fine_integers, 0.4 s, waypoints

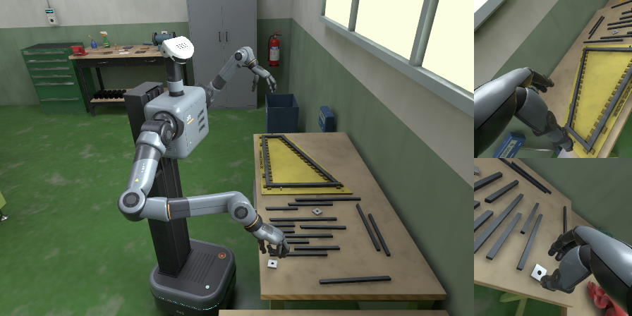R 559 -368 70, 2 0 -100, 100 10 2, 41, tips 17 18 124, 26 75 125, 6 76 125, -13 40 66. L 299 521 346, 6 -1 -100, -98 17 -6, 96, tips 17 13 122, 29 -106 123, 6 -107 125, -18 -107 121. Base. Camera 712 -1134 909, -29 81 -51, 95 31 -4
55924,-36781,6957,21054,23169,240,4093,1704,1801,12381,2611,7522,12459,560,7566,12486,-1309,4004,6635,29943,52054,34584,-20006,23701,-653,9600,1688,1267,12195,2906,-10601,12348,560,-10692,12459,-1799,-10702,12099,0,0,0

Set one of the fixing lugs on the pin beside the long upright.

56071,-36883,1565,21059,23176,237,4100,1717,1815,12379,2573,7520,12460,560,7637,12480,-1332,4019,6568,29956,52061,34577,-20007,23703,-654,9600,1685,1263,12196,2906,-10598,12349,560,-10690,12459,-1799,-10703,12099,-3,0,-2
